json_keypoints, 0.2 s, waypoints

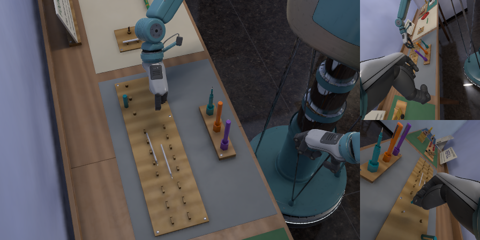R 437 -370 71, 2 -2 -100, 69 72 0, 0, tips 15 39 124, 20 44 123, 5 57 127. L 421 99 206, 0 0 -100, 0 100 0, 29, tips 16 -17 107, 16 -77 108, 6 -44 75. Base. Camera 1018 160 1097, -45 -35 -82, -62 79 0
{"right": {"points": [434.8, -368.4, 190.7, 430.3, -377.6, 70.7, 444.2, -363.2, 70.8], "thumb": [15.3, 39.1, 124.0], "index": [20.3, 43.6, 122.8], "middle": [4.5, 57.2, 126.6]}, "left": {"points": [420.4, 99.2, 326.1, 421.0, 123.4, 206.0, 420.9, 74.8, 206.1], "thumb": [15.7, -16.6, 107.0], "index": [16.2, -76.8, 107.7], "middle": [6.2, -43.8, 74.5]}, "base": [0.0, 0.0, 0.000]}

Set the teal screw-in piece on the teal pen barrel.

{"right": {"points": [416.4, -350.8, 210.6, 418.3, -363.0, 90.8, 425.4, -344.3, 90.7], "thumb": [15.3, 47.1, 122.0], "index": [20.3, 42.6, 122.8], "middle": [4.8, 50.9, 124.0]}, "left": {"points": [420.5, 99.1, 325.8, 421.1, 123.6, 205.8, 421.0, 74.5, 205.8], "thumb": [15.4, -15.9, 106.5], "index": [16.4, -76.5, 107.7], "middle": [6.3, -44.1, 74.0]}, "base": [0.1, 0.1, 0.001]}
